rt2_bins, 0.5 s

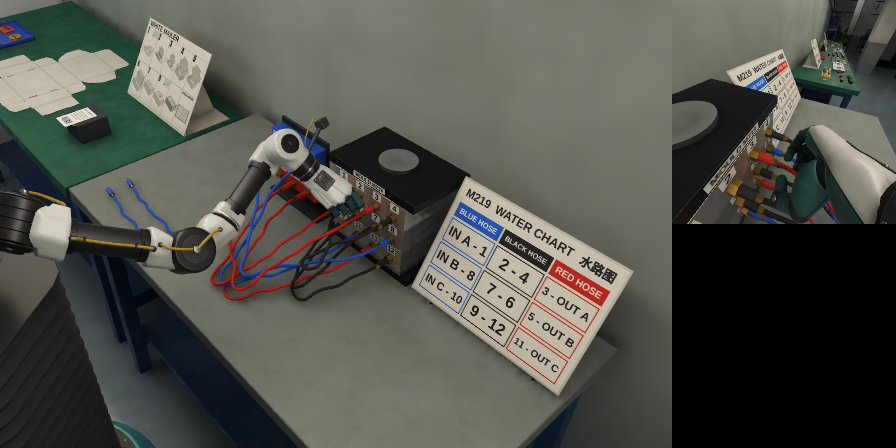R 442 -740 1068, 42 -29 -86, -57 -82 0, 11, tips 17 29 106, 18 66 108, 6 44 73, -10 41 64, -21 39 59. Base. Camera -764 -945 2010, 76 15 -64, 20 -98 1

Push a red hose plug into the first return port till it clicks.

0 156 213 132 131 133 176 227 128 128 128 128 128 128 128 128 128 128 127 129 128 128 128 128 128 128
